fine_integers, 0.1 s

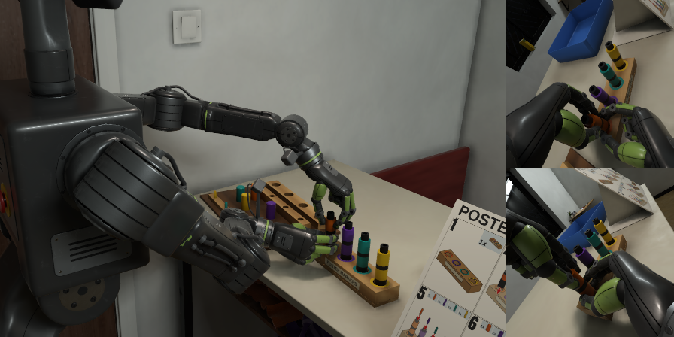R 594 19 822, 96 0 -27, 0 -100 0, 17, tips 14 30 124, 23 62 125, 5 62 125, -10 43 56, -22 42 51. L 599 19 864, -1 0 -100, -63 78 1, 17, tips 15 -29 124, 24 -60 125, 6 -63 125, -10 -43 56, -22 -42 51. Base. Camera -164 -784 1405, 53 77 -36, 83 -56 2
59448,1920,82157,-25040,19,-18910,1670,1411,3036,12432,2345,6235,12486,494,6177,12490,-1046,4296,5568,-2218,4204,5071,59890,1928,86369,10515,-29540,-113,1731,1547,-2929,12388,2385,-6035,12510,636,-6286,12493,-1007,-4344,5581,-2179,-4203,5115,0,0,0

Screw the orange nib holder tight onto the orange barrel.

59439,1878,82124,-25024,38,-18911,206,1647,6058,11230,2142,4877,11987,501,4847,11939,-1068,4326,5558,-2163,4161,5103,60120,1931,86400,5548,-30877,-42,281,1536,-4475,11902,2231,-5292,12240,610,-5548,12207,-1014,-4307,5576,-2122,-4131,5133,3,0,0
